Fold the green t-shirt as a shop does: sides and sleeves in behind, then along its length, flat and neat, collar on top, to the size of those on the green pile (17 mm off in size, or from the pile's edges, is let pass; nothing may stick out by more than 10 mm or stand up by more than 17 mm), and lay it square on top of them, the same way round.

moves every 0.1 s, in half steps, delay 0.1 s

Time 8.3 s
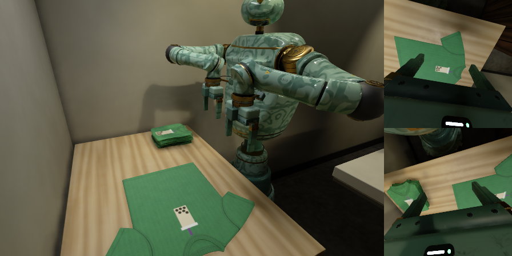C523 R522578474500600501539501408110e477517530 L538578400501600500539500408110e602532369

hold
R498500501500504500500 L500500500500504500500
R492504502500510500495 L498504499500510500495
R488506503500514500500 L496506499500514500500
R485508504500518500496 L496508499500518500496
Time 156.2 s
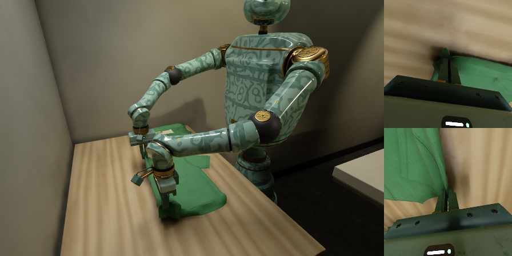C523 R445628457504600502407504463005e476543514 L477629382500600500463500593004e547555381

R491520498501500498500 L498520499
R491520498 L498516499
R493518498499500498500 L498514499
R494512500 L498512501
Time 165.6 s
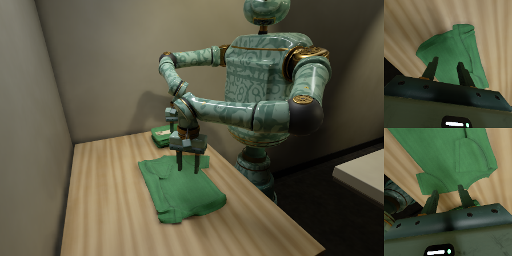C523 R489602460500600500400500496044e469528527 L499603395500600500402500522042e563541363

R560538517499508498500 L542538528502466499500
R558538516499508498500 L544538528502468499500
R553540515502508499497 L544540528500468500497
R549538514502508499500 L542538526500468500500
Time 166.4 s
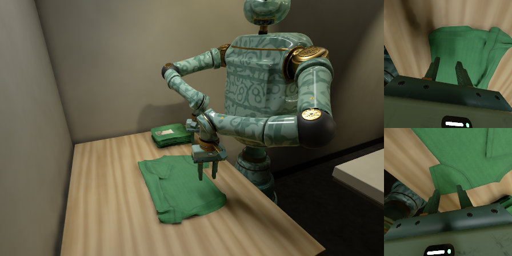C523 R509617466500600500400500507041e472540525 L514618405500600500402500478039e570548362

R523526509500506500497 L527524518500478500500
R519520508 L524522514500482500500
R514516505500504500500 L520516513500486500500
R509510504 L510508508
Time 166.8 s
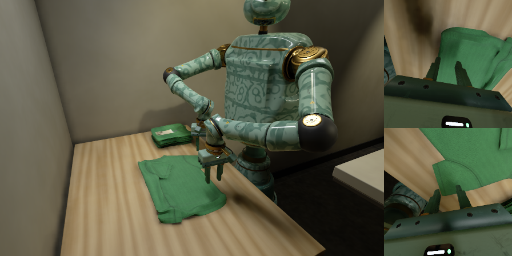C523 R514623468500600500401500511038e474546523 L521624409500600499407500462036e573551362

hold
hold
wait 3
R500506500 L499506498
R500514500 L499514496
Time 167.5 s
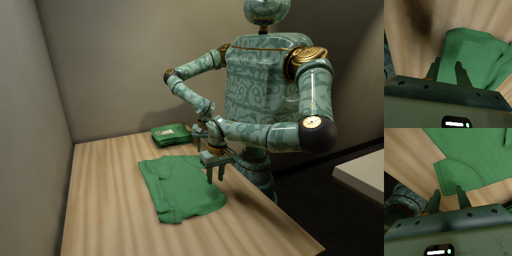C523 R515624468500600500401500512038e474546524 L522624410500600499408500460036e573552362

R500522500 L500522494
R500526500 L498526494
R499528498 L498528494502498501500
R500528500498498501500 L498528494
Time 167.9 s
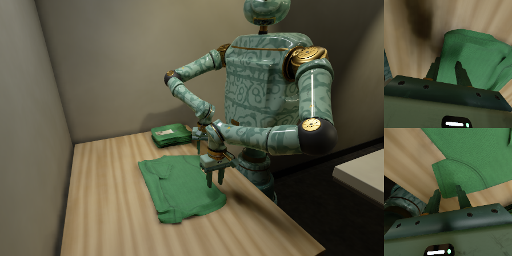C523 R514628468500600500401500512038e475549523 L521629409500600499408500460036e573553363

R500524500 L498522492
R498518501 L499516496
L499508498
R501502502
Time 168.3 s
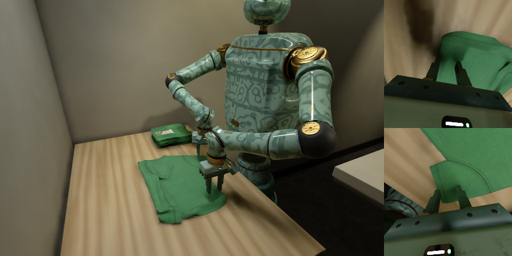C523 R514634467500600500401500511038e476552524 L521634407500600501409500459036e574556364

hold
hold
R500502500 L500500500
R500506500 L500504500
R502510499 L500510500
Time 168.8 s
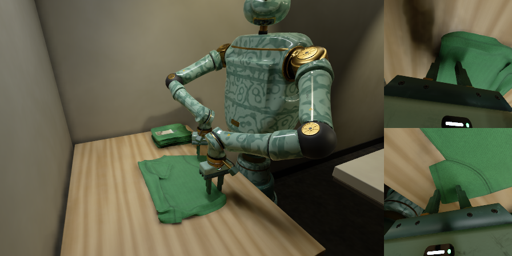C523 R514634468500600500401500511038e476552524 L521634407500600500409500459036e574556364

R502510499 L501512502
R500512500 L501512502
R500512500 L502512501
R500512500 L502512499
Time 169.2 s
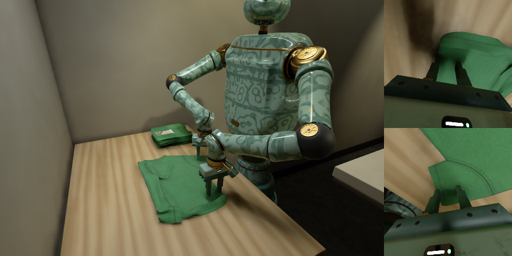C523 R514636467500600500401500511038e477553524 L521636407500600500409500460036e574557365

R501508502 L500508500
R501508502 L500506500500500500497
R501506502 L500506500500500500496
hold
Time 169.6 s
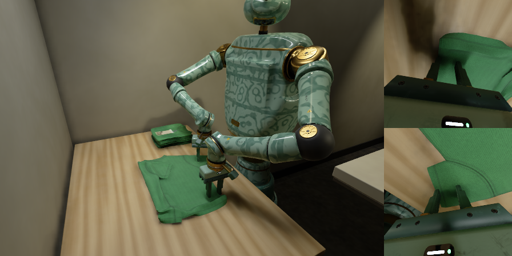C523 R514638467500600499401500511038e477554524 L521638407500600500409500460033e574558365

R500504500 L500504500500500500503
hold
hold
hold
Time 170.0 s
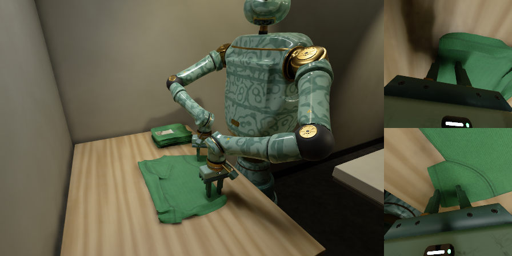C523 R514637467500600500401500511038e477554524 L521638407500600500409500460035e574558365

hold
R499504502500500500495 L500504500500500500495
R496504501 L498504499
R494504502500500500495 L497504497500500500495
R492504502 L495504497
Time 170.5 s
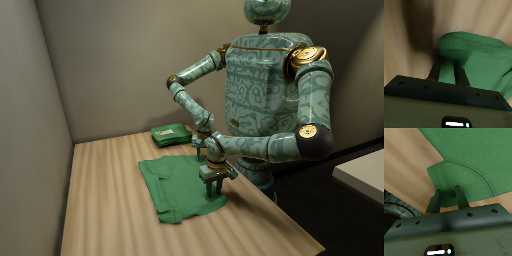C523 R514637467500600499401501511028e477554524 L521638407500600500409500460026e574558365

R492504502501500502495 L495504497500500500496
R492504502 L495504497
R494504502500500500495 L495504497500500500496
R492504502 L495504495
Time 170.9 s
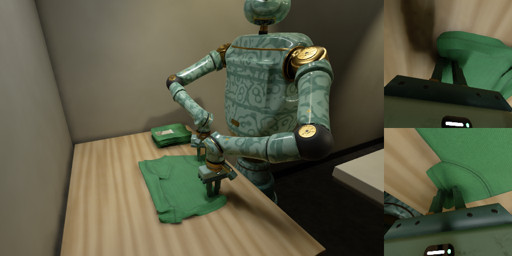C523 R513637468500600499401500511019e477554524 L520638407499600500408500460018e574558366

R492506502500500500495 L495504495500500500496
R492504502 L495504497
R492504502502502501496 L495504497499500498496
R492506502 L495504497
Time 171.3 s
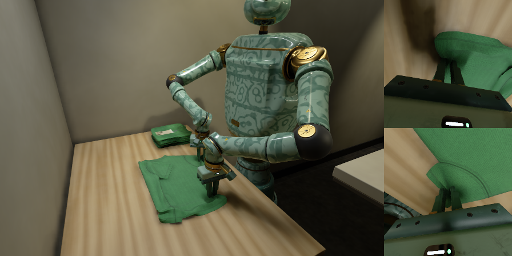C523 R512637468500600499401501511011e477553525 L519638406499600501408500460010e573558366

R492504500500500500495 L495504497500500500495
R490504501500500500495 L495504497500500500495
L495504497
R494506502501500502500
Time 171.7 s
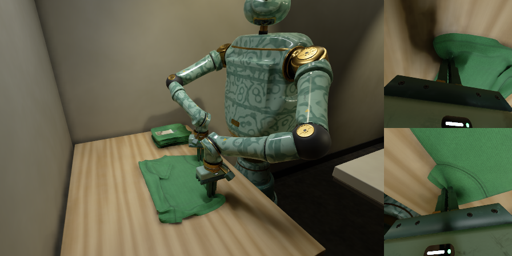C523 R511637468501600500401501511004e477553525 L518638406500600501408500460005e573558366

hold
R499504502 L499504498498500501490
hold
L500504500500500500500
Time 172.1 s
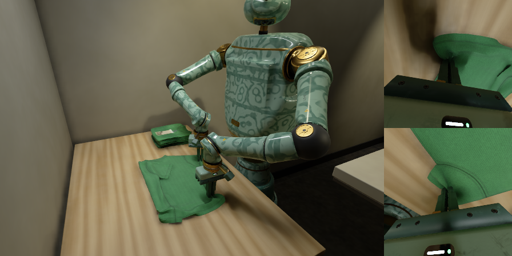C523 R510637468500600500401500511004e476553525 L517638406500600500408500460004e572558366

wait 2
R494494500500496500500 L499496498
R487484497500492500500 L495488497501500498500
R482472494500488500500 L493482496501500496500
R484466494500486500500 L491476496501500496500
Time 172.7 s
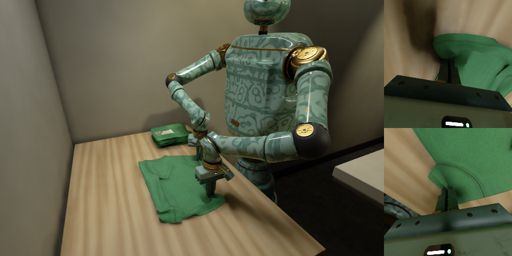C523 R509636468500600500400500508004e476552525 L517637406500600501408501460004e572557366

R480464493500484500500 L488472495501500496500
R477464491500484500500 L486470495
R472462489501482502500 L484470494501500496500
R470460487502480501500 L483470492503500495500
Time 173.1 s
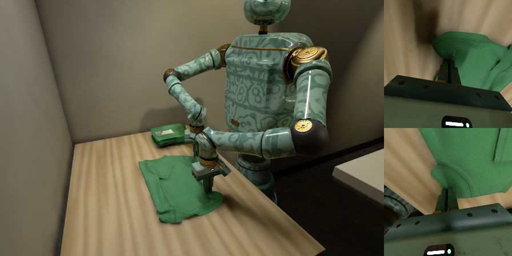C523 R504628466500600499400500496004e473544525 L514631404503600502408504460004e569554365

R467462486502480499500 L481468490502500493500
R465464484500480500500 L479468491502500493500
R463468485500480500500 L477470491
R461470485500480500500 L477474491501500496500
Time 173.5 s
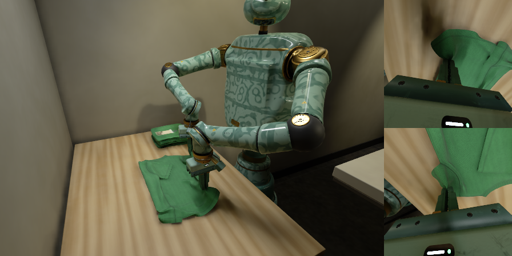C523 R498621463500600500401500483004e471538524 L510625403507600503409508460004e566551365

R463474485500482500500 L477476490501500496500
R463478485500482500500 L477476490501500496500
R465482484500484500500 L477478491501500496500
R465484486501486502500 L480482493501500496500
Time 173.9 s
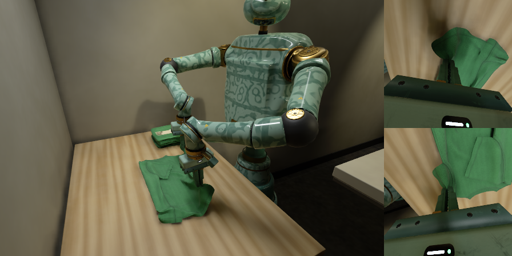C523 R490616460500600500405500470004e470533524 L505620401510599504409511460004e562548366

R470488489501488502500 L481484492501500496500
R477490491500490500500 L484488494501500498500
R486494495500494500500 L491492496
hold
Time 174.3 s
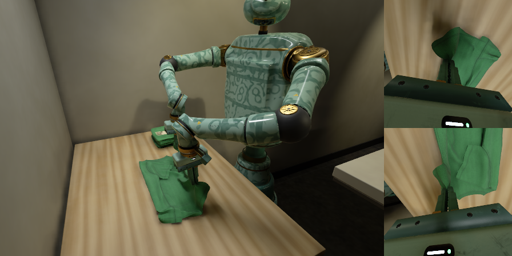C523 R484613457500600500408500461004e470530523 L501617399513599505409514460004e559546367

hold
hold
hold
hold
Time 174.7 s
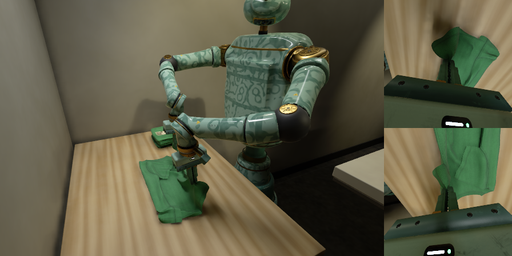C523 R483613457500600500408500461004e470530522 L501617399513599505409514460004e558546367

R502500499
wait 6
R501500502499496498500 L509504504501500498500
R501502502501494498500 L516510506501500496500
R500502500503492497500 L523514509501500496500
